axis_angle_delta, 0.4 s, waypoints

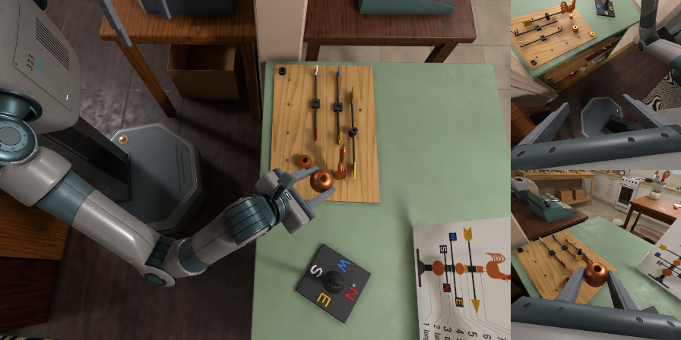R 712 -372 1021, 70 34 -63, 44 -90 -1, 53. L 358 58 1130, 7 -43 -90, -64 -71 29, 128. Base. Camera 571 -558 1780, -1 30 -95, 99 -15 -6

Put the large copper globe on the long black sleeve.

right position: 1.8 -14.6 7.1; rotation: -0.02 0.00 -1.00 26.4; gripper: 4.3
left position: 0.0 0.0 0.0
base: 0.0 0.0 0.0
